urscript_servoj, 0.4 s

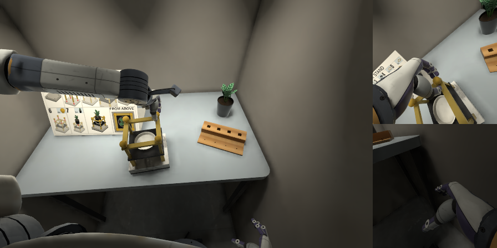R joints -51 2 0 108 -52 -3 114, 258 -201 672, 50 50 -70, 70 -71 0, 96, tips 15 -12 123, 21 106 124, 4 106 125, -13 107 122, -28 104 102. L joints 112 52 -119 124 57 -71 93, 519 211 1010, 0 -1 -100, -98 -22 0, 29, tips 15 -25 124, 24 -69 125, 6 -70 125, -10 -40 66, -22 -39 59. Torso joints 719. Base. Camera 127 15 1428, 65 13 -75, 19 -98 0
servoj([-0.8817, 0.0320, -0.0048, 1.8847, -0.9055, -0.0510, 1.9867]) # right
rq_move(0) # right
set_thumb([0.015, -0.012, 0.123]) # right
set_index([0.021, 0.106, 0.124]) # right
set_middle([0.004, 0.106, 0.125]) # right
set_ring([-0.013, 0.107, 0.122]) # right
set_little([-0.028, 0.104, 0.102]) # right
servoj([1.9573, 0.9023, -2.0756, 2.1649, 0.9866, -1.2387, 1.6300]) # left
rq_move(177) # left
set_thumb([0.015, -0.025, 0.124]) # left
set_index([0.024, -0.069, 0.125]) # left
set_middle([0.006, -0.070, 0.125]) # left
set_ring([-0.010, -0.040, 0.066]) # left
set_little([-0.022, -0.039, 0.059]) # left
set_torso([0.719])
set_base([0.000, 0.000, 0.0000])

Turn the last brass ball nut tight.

servoj([-0.8805, 0.0280, -0.0025, 1.8813, -0.9078, -0.0467, 1.9856]) # right
servoj([1.8879, 0.6451, -2.0002, 1.9886, 1.2349, -1.6978, 2.3234]) # left
set_middle([0.006, -0.069, 0.125]) # left
set_little([-0.021, -0.039, 0.059]) # left
set_torso([0.720])
set_base([0.000, 0.000, 0.0002])
